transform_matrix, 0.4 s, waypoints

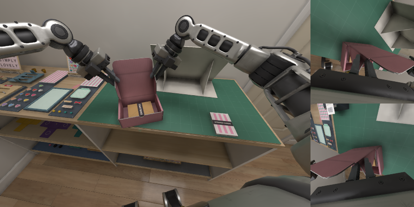R 532 -116 187, 7 52 -85, 1 -85 -52, 15. L 531 60 188, 7 -53 -85, -2 -85 53, 15. Base. Head -14 45. Camera 119 -19 435, 69 -17 -71, -24 -97 0
right matrix: 0.997 0.007 0.073 0.532 -0.032 -0.854 0.519 -0.116 0.066 -0.520 -0.851 0.187; gripper: 0.015
left matrix: 0.998 -0.016 0.067 0.531 0.022 -0.849 -0.529 0.060 0.065 0.529 -0.846 0.188; gripper: 0.015
base: 0.000 0.000 0.000
head: -0.238 0.786

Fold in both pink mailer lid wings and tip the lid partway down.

right matrix: 0.942 0.157 0.295 0.497 -0.023 -0.851 0.525 -0.115 0.334 -0.501 -0.798 0.177; gripper: 0.013
left matrix: 0.944 -0.171 0.284 0.498 0.005 -0.849 -0.529 0.061 0.331 0.501 -0.800 0.176; gripper: 0.013
head: -0.236 0.785
